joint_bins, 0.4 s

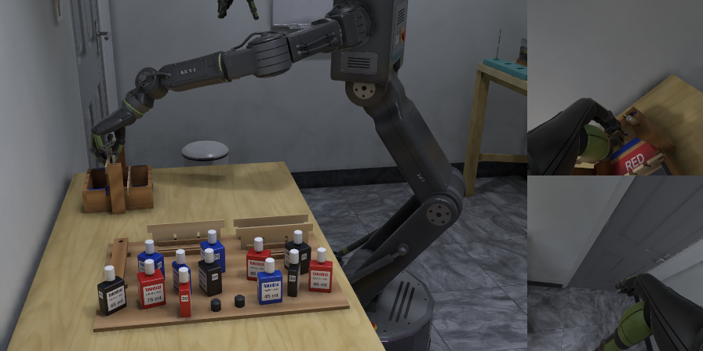R joints 116 10 -80 100 -100 100 -91, 424 52 386, 0 0 -100, 100 0 0, 96, tips 15 -12 123, 21 106 124, 4 106 125, -13 107 122, -28 104 102. L joints 75 75 -90 68 62 -41 39, 521 641 97, 2 11 -99, -85 -52 -7, 0, tips 15 -40 124, 23 -54 125, 6 -54 126, -10 -43 56, -22 -42 51. Torso joints 430. Base. Camera -342 1798 611, 34 -86 -37, -93 -36 0

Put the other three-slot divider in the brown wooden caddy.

128 128 128 128 128 128 128 255 128 128 128 128 128 128 128 128 128 128 128 128 128 128 128 122 128 129 123 139 139 124 0 128 128 128 128 128 128 128 128 128 128 128 128 128 128 128 128 128 128 128
